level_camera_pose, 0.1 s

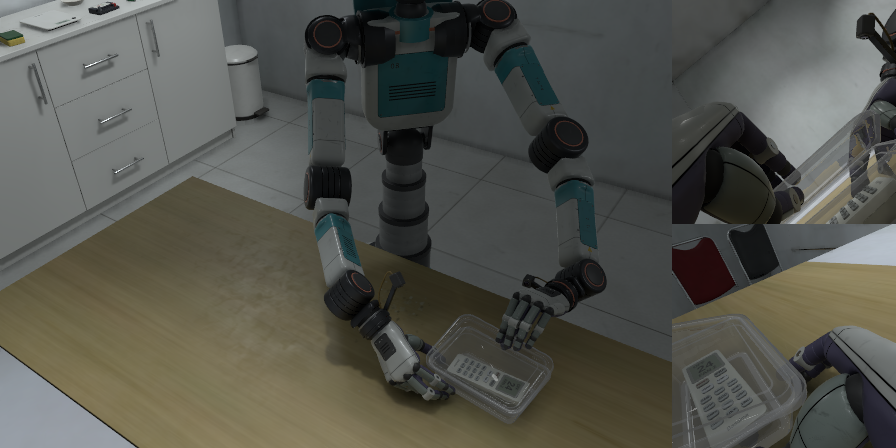R 144 912 823, 79 62 1, 1 0 -100, 62, tips 15 9 122, 24 86 123, 6 85 123, -9 32 78, -19 33 70. L 255 851 844, -60 52 -61, 43 85 30, 0, tips 15 -40 122, 21 -54 121, 4 -54 123, -13 -53 118, -28 -51 106. Camera 932, -3 57 82, 100 5 0
R536728456579562501501500400062t500500500i500500500m500500500r500500500l500500500 L564713461440552439543585530000t500500500i500500500m500500500r500500500l500500500

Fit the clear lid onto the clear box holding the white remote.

Rl501500500 L564713461440552439543585530001t500500499i500498500m500499500r500498500l500498500
